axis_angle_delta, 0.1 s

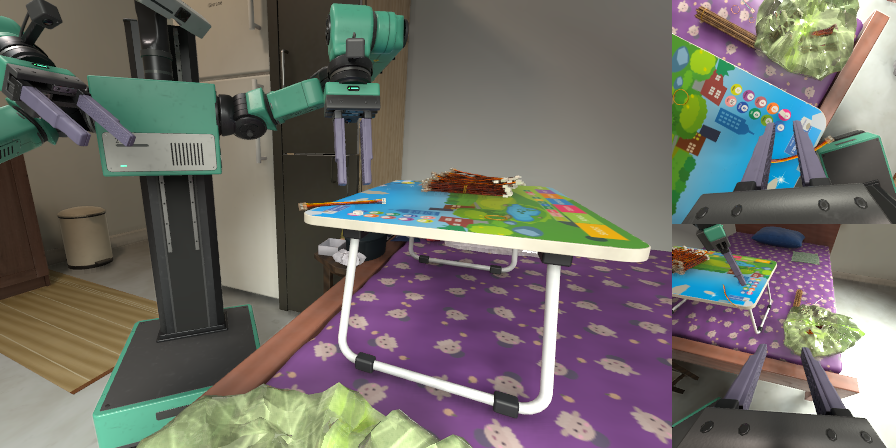R 459 -19 850, 50 65 -57, 79 -61 0, 50. L 519 311 794, 27 -5 -96, -22 -98 -1, 26. Camera 962 119 835, -91 33 -23, 34 94 0

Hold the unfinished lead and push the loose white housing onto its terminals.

right position: 0.0 0.0 0.0
left position: 0.6 -0.2 -0.1; rotation: 0.06 0.27 -0.96 15.1
